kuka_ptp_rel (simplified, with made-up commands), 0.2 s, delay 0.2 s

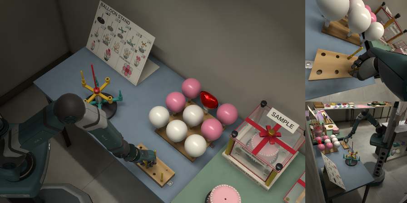R joints -10 43 119 -17 0, 558 106 66, -4 -1 -100, 98 18 -4, 4, tips 16 36 124, 21 55 124, 4 54 125. Torso joints 637. Base. Camera 574 -633 1597, 1 58 -82, 100 -1 1

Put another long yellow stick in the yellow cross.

PTP_REL {A1 -1.70, A2 -5.47, A3 2.87, A4 2.57, A5 -0.16}
GRIP(0.0)
